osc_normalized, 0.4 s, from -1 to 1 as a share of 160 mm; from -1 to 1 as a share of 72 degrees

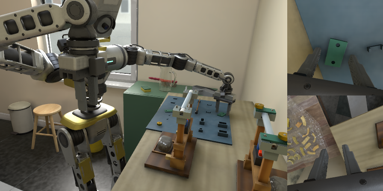R 403 -330 341, 0 0 -100, -20 98 0, 29. L 492 562 29, 0 0 -100, -99 12 0, 56. Base. Camera 790 -615 532, -57 75 -34, 79 61 2

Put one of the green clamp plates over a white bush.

[0.000, 0.000, 0.000, 0.000, 0.000, 0.000, 0.47, 0.001, 0.001, -0.031, 0.000, 0.000, 0.000, -0.02, 0.000, 0.000, 0.000]
